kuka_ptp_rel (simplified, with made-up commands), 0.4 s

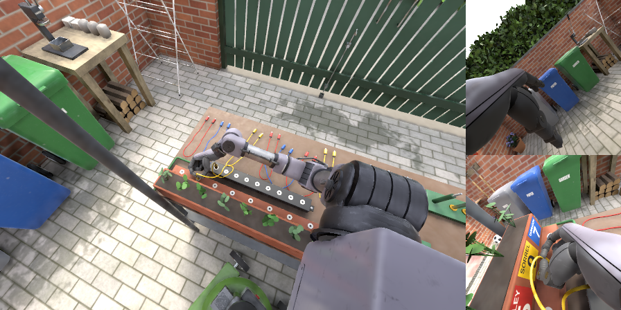R joints -3 31 107 71 -63 33, 458 -251 86, -11 84 -53, 96 -5 -28, 0, tips 16 38 107, 21 53 109, 5 44 66, -12 42 59, -28 40 53. L joints -30 24 129 1 -27 14, 417 321 138, 55 1 -83, -82 16 -54, 96, tips 15 12 123, 26 -105 124, 5 -106 125, -16 -106 122, -40 -102 103. Torso joints 526. Base. Head -63 60. Camera 191 -59 783, 23 -44 -87, -89 -45 0

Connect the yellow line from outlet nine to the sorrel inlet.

R: PTP_REL {A1 0.33, A2 0.76, A3 0.80, A4 0.24, A5 -0.28, A6 1.13}
R: SET_thumb({thumb_x -0.1, thumb_y 0.9, thumb_z -0.8})
R: SET_index({index_x -1.0, index_y -1.1, index_z -0.8})
R: SET_middle({middle_x 0.0, middle_y 1.1, middle_z -2.2})
R: SET_ring({ring_x 0.0, ring_y 1.0, ring_z -2.8})
R: SET_little({little_x 0.0, little_y 0.5, little_z -2.4})
L: PTP_REL {A1 0.24, A2 -0.27, A3 -0.06, A4 0.28, A5 -0.12, A6 -0.47}
